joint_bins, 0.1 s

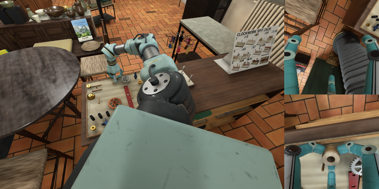R joints 57 67 -80 62 -114 78 -25, 440 -600 14, 0 0 -100, -100 5 0, 28, tips 0 -23 132, 19 10 132, -18 10 132. L joints 112 20 -93 91 -107 115 -57, 488 56 375, 0 0 -100, 0 -100 0, 142, tips 0 82 147, 71 -41 147, -71 -41 147. Torso joints 387. Base. Head -71 53. Camera 50 -73 653, 19 -57 -80, -95 -33 0

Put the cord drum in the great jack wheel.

134 133 128 136 124 136 128 23 128 128 128 128 128 128 127 128 128 128 128 128 128 128 128 128 255 128 128 128 128 128 128 128 128 128 128 128 128 128 128 128
